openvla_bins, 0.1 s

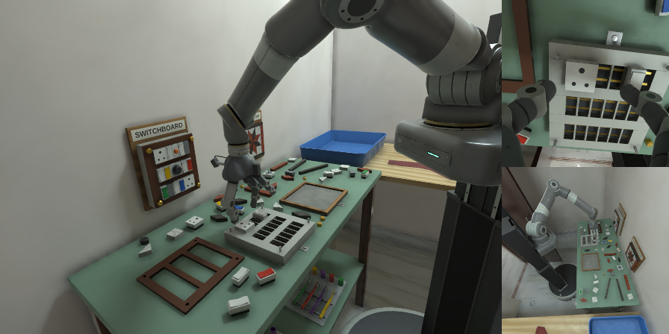R -21 126 780, 7 94 33, 56 -31 77, 74, tips 0 -46 176, 30 121 160, 0 51 179, -30 125 157. Base. Camera 1291, -8 -94 -33

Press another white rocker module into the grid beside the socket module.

130 120 137 127 104 121 84 128 128 128 128 128 128 128 127 128 128 128 128 128 128 128
